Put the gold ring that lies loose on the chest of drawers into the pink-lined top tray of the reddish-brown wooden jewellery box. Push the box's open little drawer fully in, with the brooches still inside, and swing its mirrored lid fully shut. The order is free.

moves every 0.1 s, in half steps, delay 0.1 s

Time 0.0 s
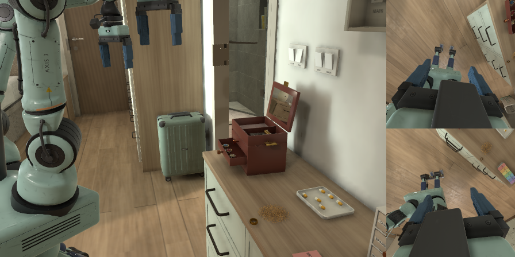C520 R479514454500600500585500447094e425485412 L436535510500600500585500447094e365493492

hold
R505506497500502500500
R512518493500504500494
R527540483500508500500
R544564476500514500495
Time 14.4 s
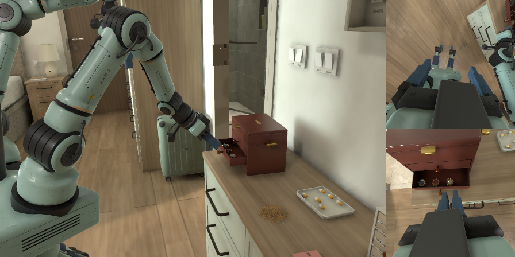C520 R518607497565574520529500404013e462504444 L436535510500600500585500447094e365493492

R544544506
R556520508
R561508508
R562502509
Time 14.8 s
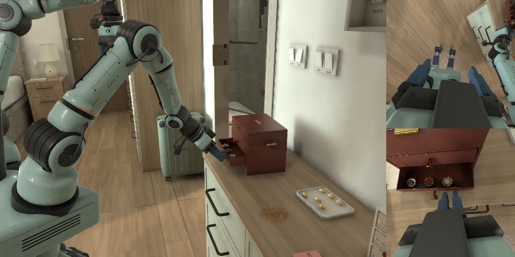C520 R524617498564574519529500404013e467511450 L436535510500600500585500447094e365493492

R559498509
R552498508
R542498507
R531500505
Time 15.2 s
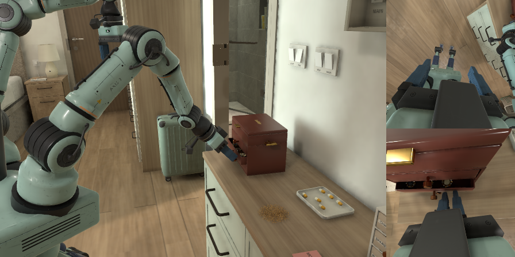C520 R534618500564574520529500404013e469514452 L436535510500600500585500447094e365493492

R524500502
R514500501
hold
hold
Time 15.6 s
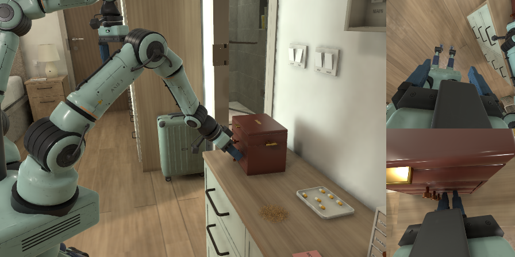C520 R538618500564575520529500404013e470516453 L436535510500600500585500447094e365493492

hold
hold
R493496500
R480490498500500500507
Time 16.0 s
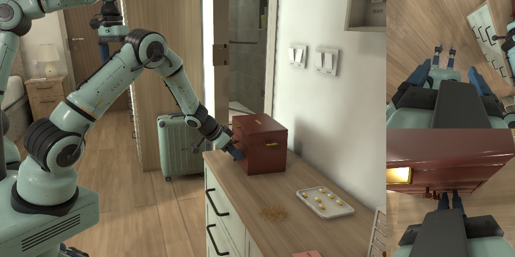C520 R538618500564575520529500404013e470516453 L436535510500600500585500447094e365493492

R455476495499500503500
R433460489499500505528
R420436488497500514500
R422418487494502520524
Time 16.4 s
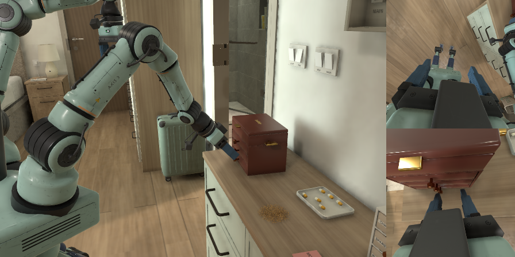C520 R530613499562576519529500404048e467512450 L436535510500600500585500447094e365493492

R430408489490502527500
R441412491492500528508
R455430495493498523500
R467452496494498518500
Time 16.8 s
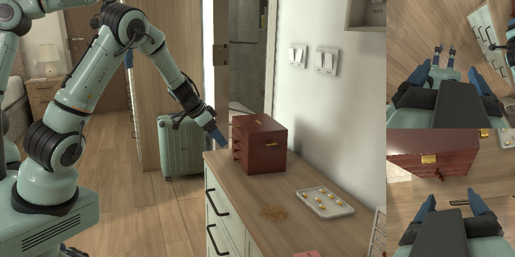C520 R519598497552584515528500404080e460501440 L436535510500600500585500447094e365493492

R483474499
R493488500499500505500
hold
R500500500
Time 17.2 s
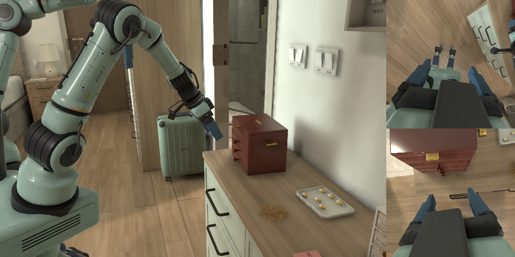C520 R516593497547587514529500404080e459499435 L436535510500600500585500447094e365493492

hold
hold
hold
hold
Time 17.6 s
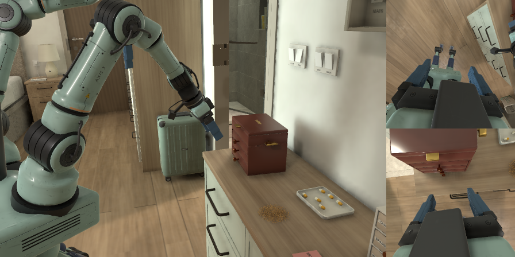C520 R516594497547587514529500404080e459499435 L436535510500600500585500447094e365493492

hold
hold
hold
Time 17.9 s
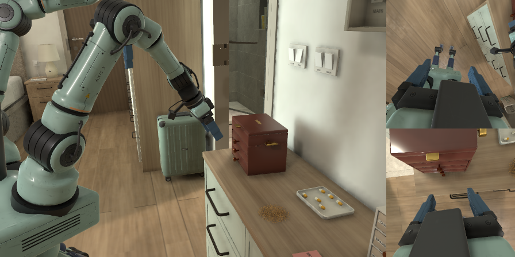C520 R516594497547587514529500404080e459499435 L436535510500600500585500447094e365493492

hold
hold
hold
hold
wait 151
done
